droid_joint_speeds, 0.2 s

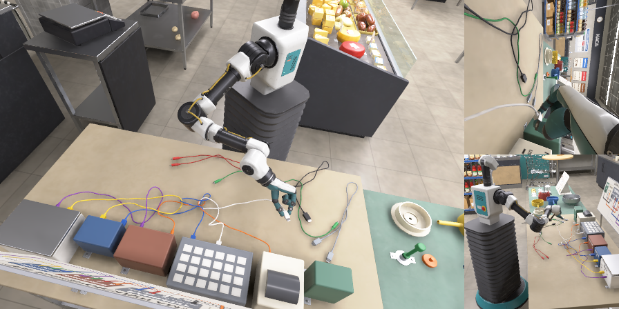R joints -5 62 115 62 -39 -61, 503 -400 113, 65 -29 -70, 40 92 0, 4, tips 15 33 124, 16 60 126, 7 45 63, -10 43 56, -22 41 51. Torso joints 328. Base. Camera 688 -861 910, -48 45 -75, 62 78 7

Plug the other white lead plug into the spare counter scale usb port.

[-0.05, 0.03, 0.09, -0.27, 0.00, 0.33, 1.00, -0.004, -0.006, 0.005, 0.000, 0.000, 0.000, 0.000, 0.000, 0.000, 0.000, 0.000, 0.000, 0.000, 0.000, 0.000, 0.000, 0.000, 0.000, 0.00]
